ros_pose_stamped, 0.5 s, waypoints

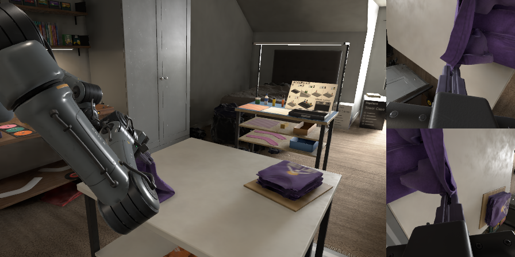R 496 -77 187, 63 0 -77, 77 1 63, 4. L 492 82 186, 63 1 -78, -78 -1 -63, 4. Base. Camera -127 -750 577, 76 58 -29, 61 -80 1
right_pose: {position: {x: 0.4962, y: -0.0770, z: 0.1866}, orientation: {x: 0.662, y: 0.670, z: 0.236, w: 0.239}}
right_gripper: {position: 0.0038}
left_pose: {position: {x: 0.4924, y: 0.0819, z: 0.1856}, orientation: {x: -0.670, y: 0.663, z: -0.234, w: 0.237}}
left_gripper: {position: 0.0036}
base: {forward: 0.0000, left: 0.0000, turn_left: 0.000}

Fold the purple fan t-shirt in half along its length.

right_pose: {position: {x: 0.4586, y: -0.0762, z: 0.1617}, orientation: {x: 0.645, y: 0.652, z: 0.282, w: 0.281}}
right_gripper: {position: 0.0008}
left_pose: {position: {x: 0.4565, y: 0.0810, z: 0.1612}, orientation: {x: -0.652, y: 0.644, z: -0.281, w: 0.284}}
left_gripper: {position: 0.0001}
base: {forward: 0.0001, left: 0.0000, turn_left: 0.000}
